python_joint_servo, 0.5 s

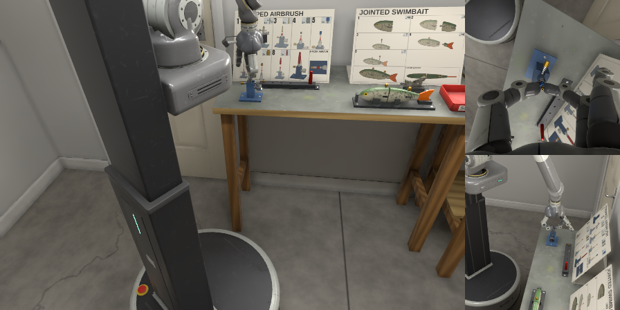R joints -11 45 15 113 -32 27 -17, 513 212 924, 3 4 -100, 56 83 4, 4, tips 0 -16 157, 30 106 172, 0 12 159, -30 108 170. Torso joints 907. Base. Camera -343 -645 1471, 51 60 -62, 73 -68 -7
arm.servo_j([-0.198, 0.783, 0.269, 1.970, -0.555, 0.466, -0.300])
arm.gripper.move(0.004)
arm.move_thumb(0.000, -0.016, 0.157)
arm.move_index(0.030, 0.106, 0.172)
arm.move_middle(0.000, 0.012, 0.159)
arm.move_ring(-0.030, 0.108, 0.170)
torso.move(0.907)
base.move(0.000, 0.000, 0.000)

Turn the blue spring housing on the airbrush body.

arm.servo_j([0.004, 0.852, 0.507, 1.942, -0.867, 0.613, -1.187])
arm.gripper.move(0.000)
arm.move_thumb(0.000, -0.011, 0.154)
arm.move_index(0.030, 0.108, 0.171)
arm.move_middle(0.000, 0.005, 0.155)
